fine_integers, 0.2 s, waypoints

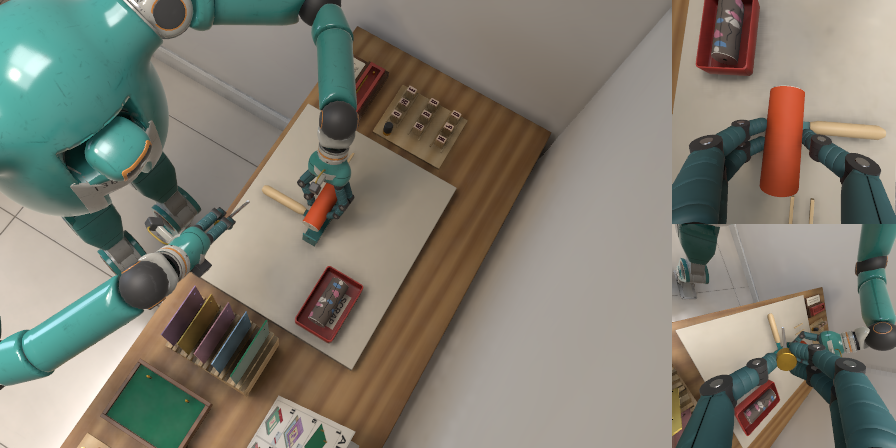R 383 37 260, -16 71 -68, 5 70 72, 10, tips 0 -14 144, 12 14 146, -12 13 146. L 450 251 99, 20 -32 -93, -96 -26 -11, 33, tips 0 25 145, 12 -25 146, -12 -25 146. Base. Camera 740 -150 1412, -17 28 -94, 72 69 7
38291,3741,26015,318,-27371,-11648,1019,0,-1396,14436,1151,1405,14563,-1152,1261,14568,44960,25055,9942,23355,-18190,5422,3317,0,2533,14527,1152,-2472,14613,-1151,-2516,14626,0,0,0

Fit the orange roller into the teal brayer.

38246,3756,26051,323,-27364,-11660,0,0,1042,13202,1152,-1049,13290,-1152,-643,13731,45769,24575,9039,23419,-18259,5376,1847,0,692,13904,1151,-1009,14140,-1152,-942,14139,0,-2,1
